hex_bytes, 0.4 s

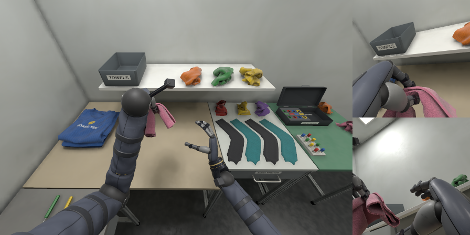R 72 449 380, -83 -9 55, 43 -73 53, 89, tips 15 -6 125, 21 99 125, 4 99 126, -13 100 122, -28 100 105. L -93 352 444, 23 90 37, 48 23 -85, 5, tips 13 -31 126, 20 -50 125, 9 -52 126, -12 -45 121, -27 -48 109. Base. Head 0 43. Camera 774, 0 68 73, 100 0 0

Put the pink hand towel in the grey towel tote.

80A78188E70192C84411080080080080080080080080080080080080080080080085F81E8287E47FC840FFF800800800800800800800800800800800800800800800800800800800800
